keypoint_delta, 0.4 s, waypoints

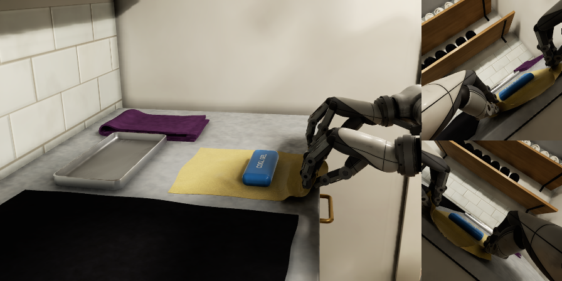R 213 317 916, -67 74 3, -74 -67 4, 0, tips 17 44 135, 26 51 135, 6 50 135, -11 52 131. L 170 317 731, -61 74 26, 69 67 -29, 0, tips 17 -42 135, 25 -54 136, 6 -53 136, -11 -52 132. Base. Camera 354, -1 32 95, 100 2 0

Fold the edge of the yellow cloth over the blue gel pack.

R445458509550530497544538498t502520492i497492496m500496497r500500500 L445458515551532480538535485t503479492i496512495m499507496r500500500 B500500500
